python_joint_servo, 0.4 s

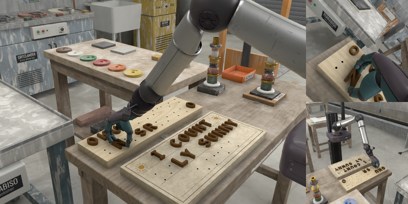R joints -35 67 -28 83 110 18 -90, 654 200 44, 0 0 -100, 95 31 0, 45, tips 15 16 124, 24 78 125, 6 73 125, -10 40 66, -22 39 60. Torso joints 766. Base. Camera -52 713 601, 66 -62 -43, -68 -73 1
arm.servo_j([-0.618, 1.171, -0.486, 1.440, 1.912, 0.316, -1.575])
arm.gripper.move(0.045)
arm.move_thumb(0.015, 0.016, 0.124)
arm.move_index(0.024, 0.078, 0.125)
arm.move_middle(0.006, 0.073, 0.125)
arm.move_ring(-0.010, 0.040, 0.066)
arm.move_little(-0.022, 0.039, 0.060)
torso.move(0.766)
base.move(0.000, 0.000, 0.000)

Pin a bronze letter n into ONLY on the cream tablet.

arm.servo_j([-0.614, 1.133, -0.478, 1.458, 1.844, 0.307, -1.525])
arm.gripper.move(0.027)
arm.move_thumb(0.016, 0.028, 0.123)
arm.move_index(0.023, 0.073, 0.125)
arm.move_middle(0.006, 0.069, 0.124)
arm.move_ring(-0.010, 0.040, 0.062)
arm.move_little(-0.020, 0.040, 0.055)
